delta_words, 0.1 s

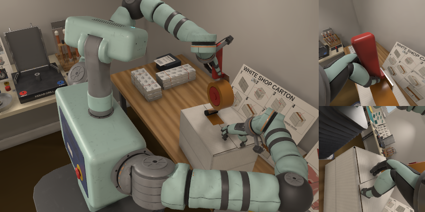R 269 772 734, 12 97 23, -84 -3 55, 49, tips 11 10 104, 17 71 105, 3 72 105. L 209 582 903, 56 83 -1, 35 -25 -90, 16, tips 12 -24 104, 17 -52 105, 3 -53 104. Base. Camera 997, 0 64 77, 100 0 0

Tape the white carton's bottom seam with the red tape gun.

R right 1 down 4 tipaway 0 open 2t501498500i501500500m500500500 L right 1 down 1 tipaway 0 close 15t506466483i499520491m501513494 B500500500
